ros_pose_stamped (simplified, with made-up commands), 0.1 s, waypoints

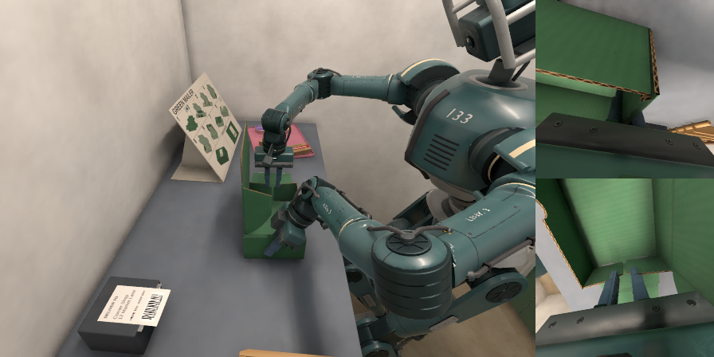R 475 -131 77, 1 0 -100, 100 0 1, 21. L 487 97 39, 51 1 -86, 0 100 2, 9. Base. Camera 505 595 615, -2 -81 -58, -100 1 2
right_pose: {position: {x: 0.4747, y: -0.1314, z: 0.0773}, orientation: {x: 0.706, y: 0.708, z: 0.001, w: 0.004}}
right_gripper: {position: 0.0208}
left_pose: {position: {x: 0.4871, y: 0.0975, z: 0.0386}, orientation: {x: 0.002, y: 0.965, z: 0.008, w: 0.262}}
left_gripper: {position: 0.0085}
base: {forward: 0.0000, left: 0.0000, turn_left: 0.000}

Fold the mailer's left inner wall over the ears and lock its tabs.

right_pose: {position: {x: 0.4734, y: -0.1324, z: 0.0680}, orientation: {x: 0.704, y: 0.711, z: -0.003, w: 0.001}}
right_gripper: {position: 0.0248}
left_pose: {position: {x: 0.4854, y: 0.1029, z: 0.0029}, orientation: {x: 0.000, y: 0.965, z: -0.006, w: 0.261}}
left_gripper: {position: 0.0083}
